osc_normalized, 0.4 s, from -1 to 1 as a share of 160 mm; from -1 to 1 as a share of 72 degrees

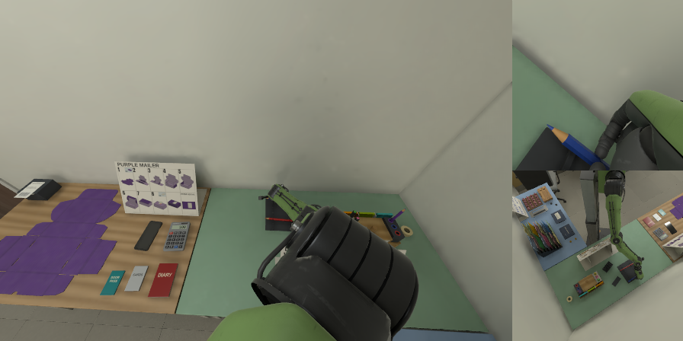R 396 -575 30, -12 -10 -99, 61 -79 0, 0, tips 18 35 106, 19 56 108, 6 43 66, -10 41 59. Base. Head -49 46. Camera 103 -61 866, 46 -52 -72, -75 -66 0

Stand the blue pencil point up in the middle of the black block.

[-0.001, -0.002, 0.038, 0.000, 0.000, 0.000, 1.00, 0.000, 0.000, 0.000, 0.000, 0.000, 0.000, 0.000, 0.000, 0.000, 0.000, 0.000, 0.000, 0.000, 0.000, 0.000, 0.000, 0.000]
